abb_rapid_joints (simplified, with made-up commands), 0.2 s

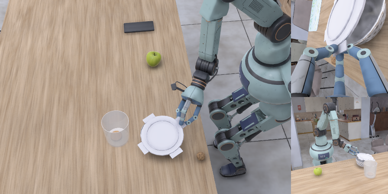R joints -22 29 139 147 57 -2, 372 305 856, 48 73 -49, -28 -41 -87, 0, tips 0 -11 145, 6 3 145, -4 3 145. Torso joints 212. Camera 538 1136 2040, -2 -64 -77, -100 8 -4
MoveAbsJ [-22.4,29.4,139.4,146.7,56.8,-2.2], v10, fine, tool0;
g_MoveTo 0.0;
Set_thumb [0.0,-11.3,145.2];
Set_index [6.3,3.2,145.0];
Set_middle [-4.4,3.1,145.4];
Set_torso [211.9];

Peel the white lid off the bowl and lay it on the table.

MoveAbsJ [-19.7,21.3,141.2,141.2,52.1,2.9], v300, fine, tool0;
g_MoveTo 2.9;
Set_thumb [0.0,1.4,138.2];
Set_index [-10.6,-6.5,133.1];
Set_middle [12.5,-7.7,132.5];
